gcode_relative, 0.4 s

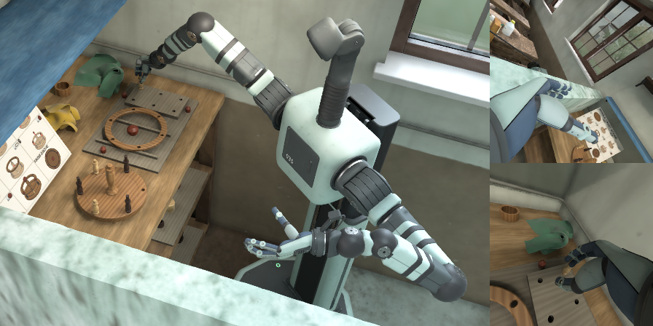R 245 -755 125, 33 -8 -94, -23 -97 0, 30, tips 13 18 105, 20 61 105, 6 61 105, -8 33 56. L 421 215 446, 34 -93 10, -92 -31 25, 81, tips 13 10 103, 18 -89 104, 3 -89 105, -11 -90 102. Base. Camera 1026 869 1553, -44 -54 -72, -83 55 9

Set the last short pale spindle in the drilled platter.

T1 G91 G1 X-38.8 Y-36.0 Z-8.9 A0.0 B0.0 C-1.5 S30.2
T2 G91 G1 X-0.2 Y-0.4 Z0.1
